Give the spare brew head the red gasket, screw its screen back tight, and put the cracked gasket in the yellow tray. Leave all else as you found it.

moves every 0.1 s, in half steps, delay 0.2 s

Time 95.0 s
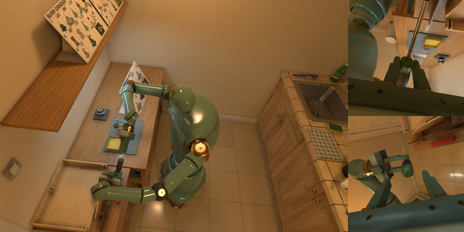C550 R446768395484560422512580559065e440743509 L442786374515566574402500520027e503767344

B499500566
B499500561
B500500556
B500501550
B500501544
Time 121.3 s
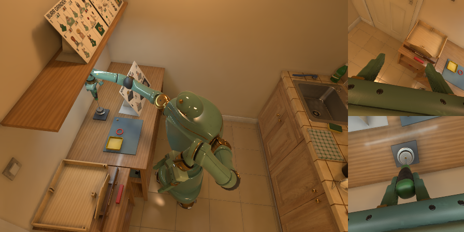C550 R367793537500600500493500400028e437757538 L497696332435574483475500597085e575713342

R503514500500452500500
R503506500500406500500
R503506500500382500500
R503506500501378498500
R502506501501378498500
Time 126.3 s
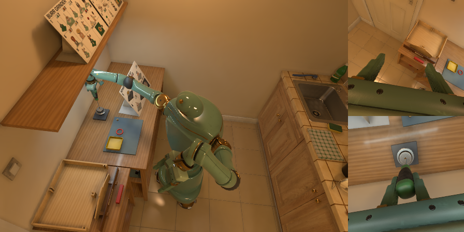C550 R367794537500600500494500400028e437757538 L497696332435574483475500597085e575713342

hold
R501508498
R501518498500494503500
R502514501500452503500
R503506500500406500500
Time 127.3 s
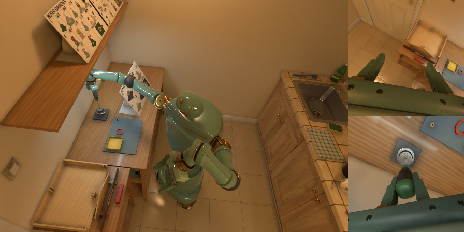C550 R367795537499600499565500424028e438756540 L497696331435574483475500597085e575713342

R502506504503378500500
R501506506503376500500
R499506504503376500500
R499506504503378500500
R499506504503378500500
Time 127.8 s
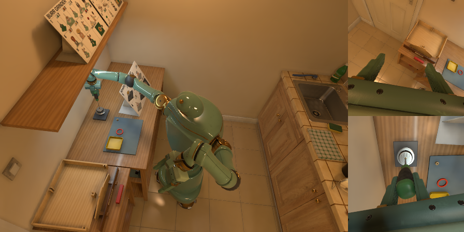C550 R368795538499600499597501524028e439755541 L497696331435574483475500597085e575713342

R498506506503378500500
R496506505503378500500
R496506505503378500500
R496506502503378502500
R496506502502378501500
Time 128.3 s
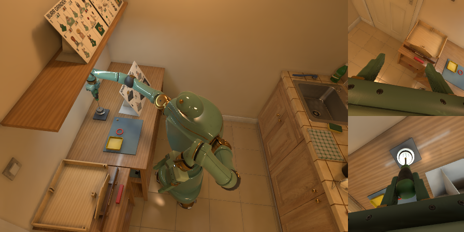C550 R368795538500600499523501597028e438756540 L497696332435574483475500597085e575713342

R495506503502376501500
R494506501502378501500
R494506501502378501500
R496506499502378501500
R496506499502386501500
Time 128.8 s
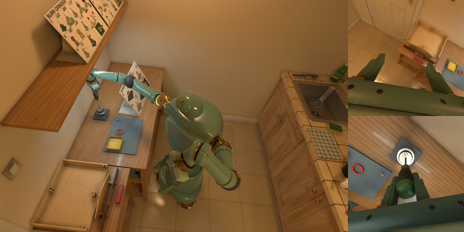C550 R367795538500600499424501565028e438756540 L497696332435574483475500597085e575713342

R496496499500426500500
R497486500500478500500
R499486502500542500500
R503490502500592500500
R504496501500616500500
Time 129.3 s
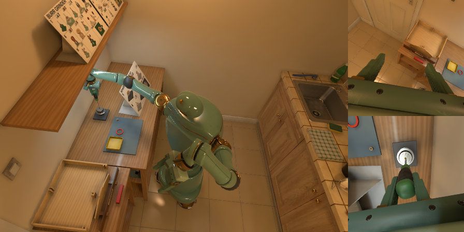C550 R366794538500600500400500499028e437756538 L497696332435574483475500597085e575713342

R502498501500620500500
R502500501500620500500
R504500501500620500500
R504498501500620500500
R503496500500620500500
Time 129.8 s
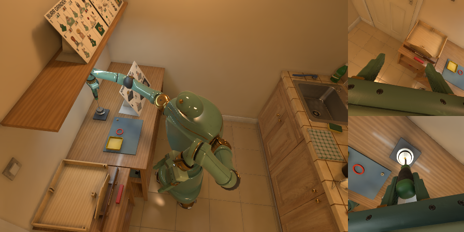C550 R367793538500600500440500580028e437756538 L497696332435574483475500597085e575713342

R504498498500622500500
R504500498500622500500
R503498500500620500500
R501498498499620502500
R502498497500620500500
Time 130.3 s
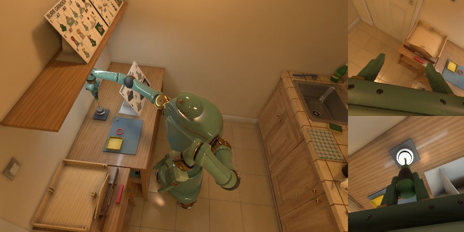C550 R368793538500600500554500584028e438756539 L497696332435574483475500597085e575713342

R502498497498622499500
R500498497498622499500
R501500498500622500500
R500500497500620500500e501496506
R500498500500620500500
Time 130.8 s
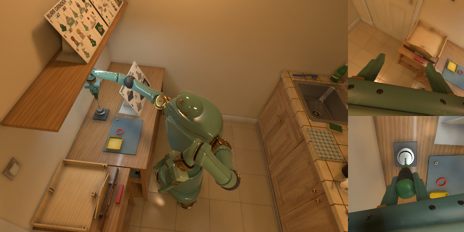C550 R367793538500600499599500490028e437757539 L497696332435574483475500597085e575713342

R498498499498622499500
R498500499498622499500
R498500499500620500500e500498503
R500500503500612500500
R500498503500572500500
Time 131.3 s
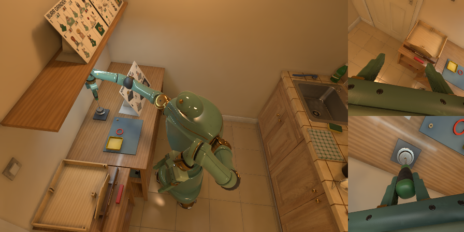C550 R367793537501600499545499411028e437757538 L497696332435574483475500597085e575713342

R500498500500528500500
hold
hold
R502508501
R502518501500492500500
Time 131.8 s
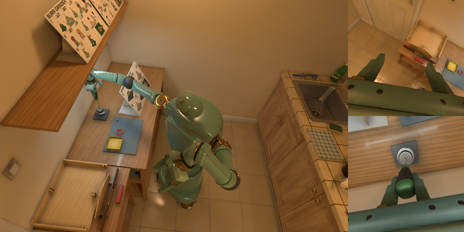C550 R367793537500600500493500400028e437757538 L497696332435574483475500597085e575713342

R502516501500452500500
R503506500500408500500
R503506500503384500500
R503506500503378500500
R503506502501376498500
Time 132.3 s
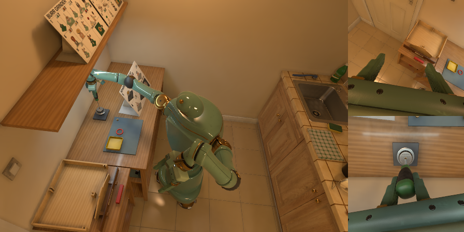C550 R367795537500600499536500407028e438756540 L497696332435574483475500597085e575713342

R502506504501376498500
R502506504503378500500
R502506504503378500500
R502506504503378500500
R499506504503378500500
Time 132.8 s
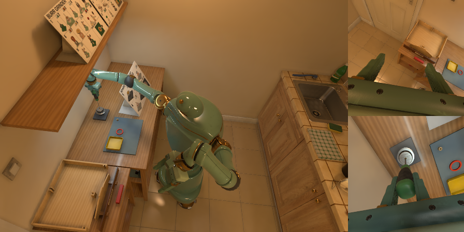C550 R368795538499600499600501490028e439755541 L497696331435574483475500597085e575713342

R499506504503378500500
R499506504503378500500
R499506504503378500500
R496506505503376500500
R496506505503376500500
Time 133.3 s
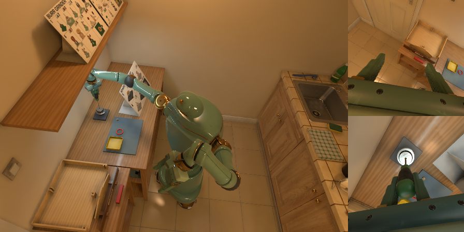C550 R368795538500600499563501578028e439755540 L497696332435574483475500597085e575713342

R498506503503378502500
R496506502502378501500
R495506503503378500500
R494506501503378500500
R494506501502378501500
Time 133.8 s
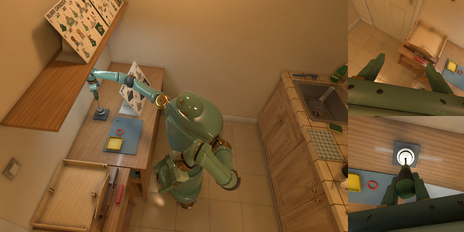C550 R368795538500600499458501591028e438756540 L497696332435574483475500597085e575713342

R496506499502376501500
R496506499500384500500
R497496500500426500500
R497486500500480500500
R499484502500544500500
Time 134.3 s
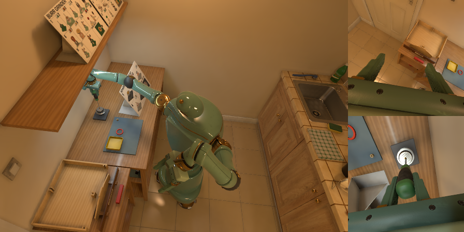C550 R367795538500600500400500506028e437756539 L497696332435574483475500597085e575713342

R503490502500592500500
R503498502500616500500
R503500502500620500500
R502498501500620500500
R504498501500620500500
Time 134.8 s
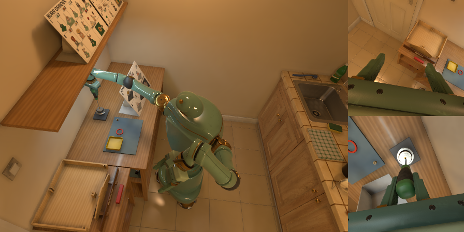C550 R367793538500600500412501547028e437756538 L497696332435574483475500597085e575713342

R504498498500620500500
R503498500500620500500
R503498500500622500500
R503498500500622500500
R504498498500620500500
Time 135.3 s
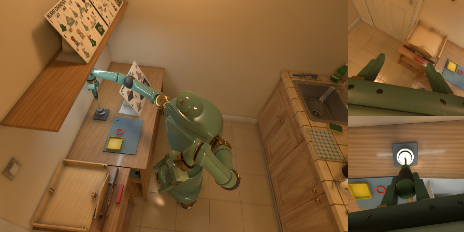C550 R367793538500600500513500599028e437756539 L497696332435574483475500597085e575713342

R504500498500620500500
R502500497500622500500
R501498498498622499500
R501498498498620499500
R500498497500620500500
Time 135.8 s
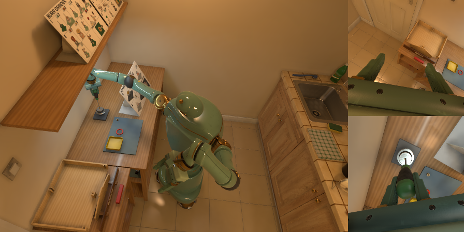C550 R368793538500600500590500543028e438756540 L497696332435574483475500597085e575713342

R500500497500622500500e499498502
R500500497500622500500
R500498500498620499500
R498498499498620499500
R497498500500622500500e499496502
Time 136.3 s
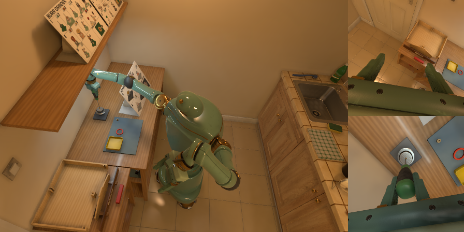C550 R367793537500600500572500431028e437757538 L497696332435574483475500597085e575713342

R499500502500612500500
R500498503499572502500
R502498501500528500500
hold
hold
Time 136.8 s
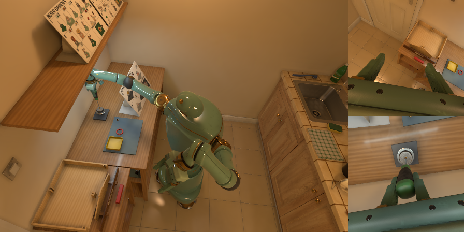C550 R367793537500600500495500400028e437756538 L497696332435574483475500597085e575713342

R500512500
R501522498500492500500
R503516500500452500500
R503508500500408500500
R503508500501384498500
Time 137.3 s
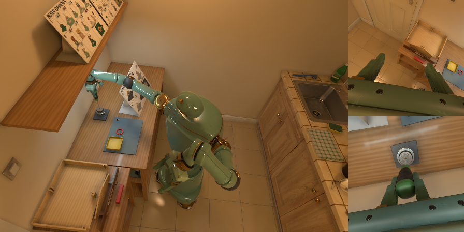C550 R367795537500600500499500400028e438756539 L497696332435574483475500597085e575713342

R502508501501378498500
R503508502501376498500
R503508502501378498500
R503508502503378500500
R500508503503378500500
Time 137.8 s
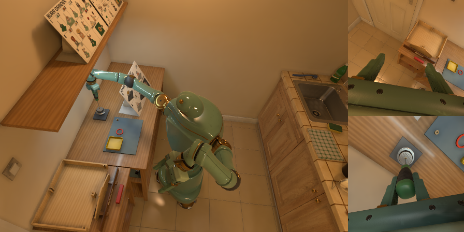C550 R367795537499600499580500440028e439756540 L497696331435574483475500597085e575713342

R499508504504376498500
R499508504504376498500
R499508504503378500500
R498508506503378500500
R498508506503378500500
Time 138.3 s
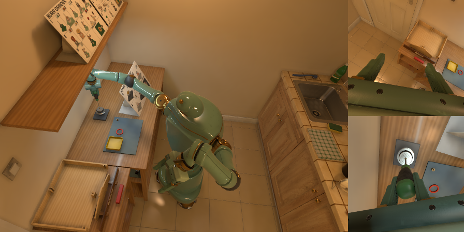C550 R368795537500600499590501544028e439755540 L497696331435574483475500597085e575713342

R496508505503378500500
R496508505503376500500
R495508503503376500500
R495508503502378501500
R493508502502378501500
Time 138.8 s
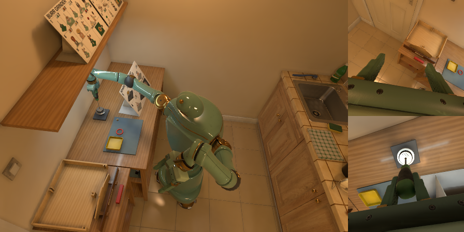C550 R368795538500600499501501600028e438756540 L497696331435574483475500597085e575713342

R494508501502378501500
R494508501502378501500
R494508501502376501500
R494506498502384501500
R496494499500426500500
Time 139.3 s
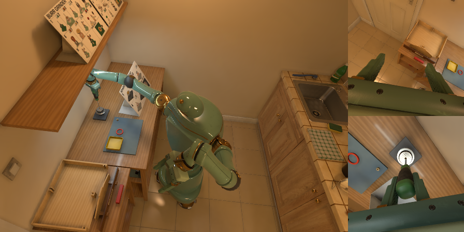C550 R367795538500600499407500536028e438756539 L497696332435574483475500597085e575713342

R497482500500472500500
R499482502
hold
R501496498
hold
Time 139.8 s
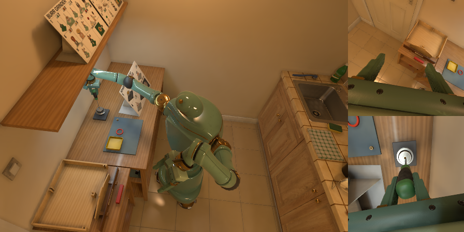C550 R366793538500600500400500493028e437756538 L497696332435574483475500597085e575713342

hold
R502490501 L499516494500498500495
R504480498498498499500 L497534485500496500500
R515470491492494501500 L490564467500492500500
R529462479482488501500 L486590453501488498500
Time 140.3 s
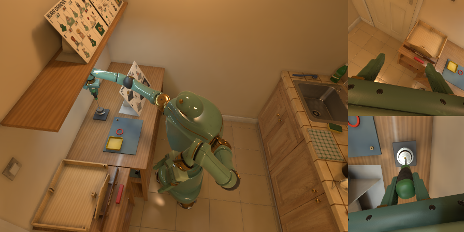C550 R366792538500600500400500493028e436756538 L497697331435574483474500597083e576714341

R550462465468478503500 L484608449500486497500
R568466452456468504500e563478569 L484612449500486497500
R582470444446464504500 L484614449501486498500
R588472442443464501500 L483614446501486498500
R590472441443462501500 L483614446501488498500
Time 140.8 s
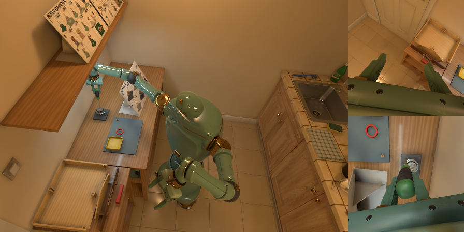C550 R375783531500598480402495478028e445751547 L493720320439575476464501593080e578729333

R590470441445462502500 L482614448501488498500
R586468445446464504500e553524533 L485614448500488500500
R581470452450466502500e541530525 L485614448500488500500
R561478464462474500500 L485614448501488498500e498566496
R538486477474482500500 L482614448501490498500e491564498
